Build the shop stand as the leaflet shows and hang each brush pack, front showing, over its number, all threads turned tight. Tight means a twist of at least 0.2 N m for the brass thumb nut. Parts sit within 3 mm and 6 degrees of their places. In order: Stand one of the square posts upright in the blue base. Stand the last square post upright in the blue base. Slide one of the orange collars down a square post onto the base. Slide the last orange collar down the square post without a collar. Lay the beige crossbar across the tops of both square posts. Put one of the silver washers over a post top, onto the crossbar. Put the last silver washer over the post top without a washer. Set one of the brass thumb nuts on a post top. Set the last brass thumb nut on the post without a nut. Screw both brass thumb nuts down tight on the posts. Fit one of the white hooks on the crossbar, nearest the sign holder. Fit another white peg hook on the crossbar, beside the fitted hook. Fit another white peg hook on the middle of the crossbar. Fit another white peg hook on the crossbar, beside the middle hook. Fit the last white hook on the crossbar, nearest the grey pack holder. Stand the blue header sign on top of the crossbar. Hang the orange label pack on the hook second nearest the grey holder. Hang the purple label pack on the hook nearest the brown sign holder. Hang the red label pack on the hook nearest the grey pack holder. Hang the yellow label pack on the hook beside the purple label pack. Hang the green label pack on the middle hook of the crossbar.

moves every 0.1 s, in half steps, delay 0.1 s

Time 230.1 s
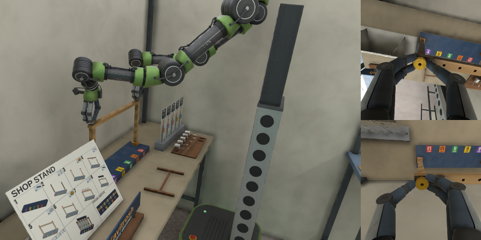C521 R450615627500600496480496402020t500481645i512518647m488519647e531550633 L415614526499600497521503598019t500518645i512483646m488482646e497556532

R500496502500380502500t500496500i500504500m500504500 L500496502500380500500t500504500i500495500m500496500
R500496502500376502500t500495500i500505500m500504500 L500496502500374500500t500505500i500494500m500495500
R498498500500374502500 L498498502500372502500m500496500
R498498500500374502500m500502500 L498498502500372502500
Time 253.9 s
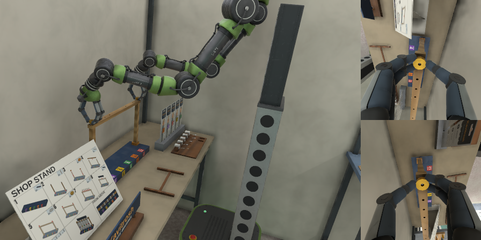C521 R449615627504600498592495462017t500483644i512517646m488518646e549566640 L414615526504600498408504538017t500517644i512483646m488482646e514569539

R506496503502616502500 L506496503502616500500t500492497
R506496503502616500500 L506496503502616500500t500491497i500508498m500508498
R506496503502616500500 L506496503502618500500t500490496m500509497
R506496503502616500500 L506496503502618500500i500508497
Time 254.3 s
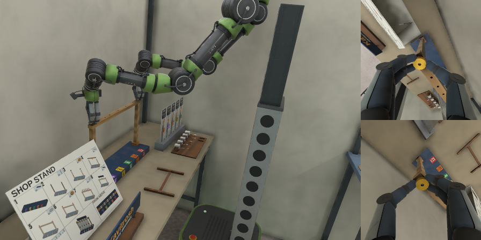C521 R450615627502600496548496412017t500483645i512517646m488518646e543561636 L415615526502600496453504588017t500517644i512483646m488483646e507565535

R506498503502606500500t500504499i500498499m500496499 L506496501502608500500t500492498i500507498m500507498
R506498501500588500500t500499500i500499500m500499500 L506496501502588500500t500494498i500505498m500506498
Rt500498500i500502500m500501500 Lt500497499i500503499m500503499
R506496503500504500500t500497500i500503500m500503500 L504496503500504500500t500499500i500500501m500500501
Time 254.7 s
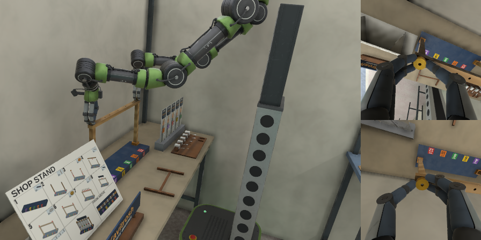C521 R450615627499600496491496400019t500482645i512517646m488519647e534552633 L415615526499600497511503599017t500517645i512484646m488483646e499558532

R504498503500456500500t500497500i500504500m500504500 L502496502500456500500t500501500i500498500m500498500
R502498502500418500500t500495500i500506500m500506500 L502496502498416500500t500502500i500497500m500497500
R500496502500396500500t500495500i500505500 L502496502500394500500t500503499i500496499m500496499
R500496502500384500500t500496500m500502500 L500496502500384502500t500505500i500494500m500495500
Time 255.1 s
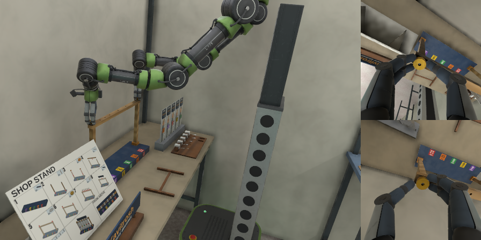C521 R450615627501600496516496401028t500478645i512522646m488523647e536554634 L415615526501600496485504599022t500519645i512481646m488480647e500559533

R500498502500382502500 L498496502500382502500t500506500i500495500
R500498500500382502500 L498498500500380502500t500504501
R500500500500382502500 L500498500500380502500
R500498498500382502500 L502498498500380502500t500501501
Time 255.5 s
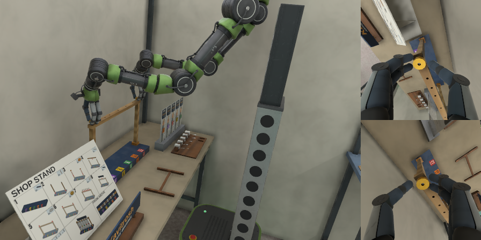C521 R450615627503600497576495435033t500475645i512524646m488525647e545563637 L414615526503600497425504565032t500525645i512476646m488476647e509566536

R502500500500392502500 L502498500500392502500
R504498499500410502500 L504498501500410502500
R504500501500438502500 L504498501500438502500
R504498501500466502500 L504500501500466502500
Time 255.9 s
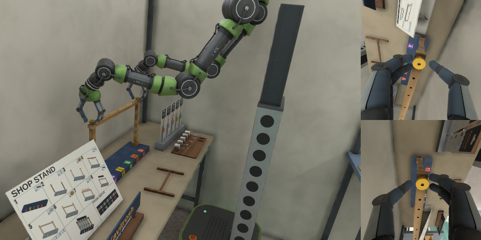C521 R449615626504600499599496490033t500475645i512524646m488525647e550566641 L414615526504600500401504510033t500525646i512476646m488476647e514570539

hold
hold
hold
hold
R504500503t500504500i500496500m500495500 Lt500494500i500504501m500505500
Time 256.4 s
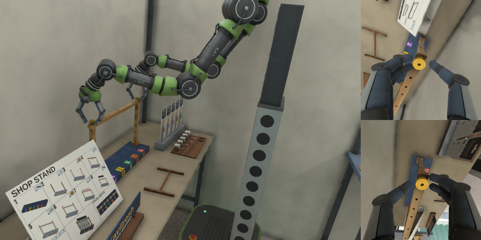C521 R450615626503600500600497500033t500475645i512524646m488525647e550567642 L414615526503600500400503500033t500525646i512476646m488476647e515570540

R504500503500502500500 L504496503500502498500
Rt500504500i500496500m500495500 Li500504500m500505500
R504498501502504500500t500504500i500496500m500495500 Lt500495500i500506500m500505500
R502498500500504500500t500504500i500496500m500495500 L504498501500504500500t500497499i500503499m500501499
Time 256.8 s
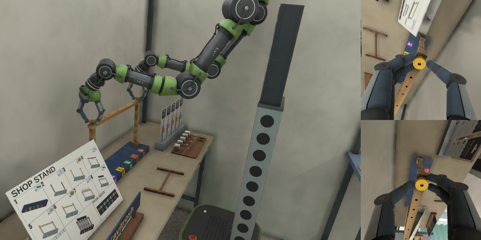C521 R450616627504600500600496499024t500479645i512521646m488520647e551567642 L414615526504600500400504501023t500520646i512479647m488481647e515570540

R502498500500508500500t500504500i500496500 L504498501500510500500t500493498i500505499m500504499
R502498502500524500500t500501499i500499500m500498499 L502498500500526500500t500489496i500508497m500508497
R502498502500544500500t500504498i500498499m500496498 L502496502500546500500t500488495i500510497m500510497
R502498502500574500500t500505498i500498499m500495498 L501496504500574500500
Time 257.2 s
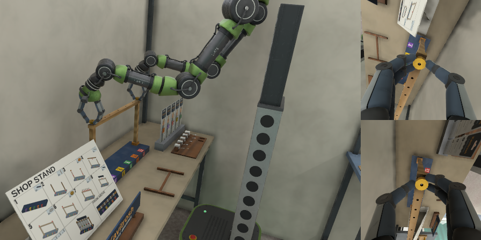C521 R450615627504600499599496490020t500481645i512517646m488518647e550567642 L414615526504600500401504510017t500516645i512482646m488482646e515570540

R501496504500596500500t500506498i500497499m500494498 L501496504500598500500t500489496i500510497m500510497
R503496505502612500500t500507498i500496499m500494498 L503494505500614500500
R503496505502618500500 L504494503502620502500
R505496505502620500500t500507498i500495499m500493498 L506496503502622502500
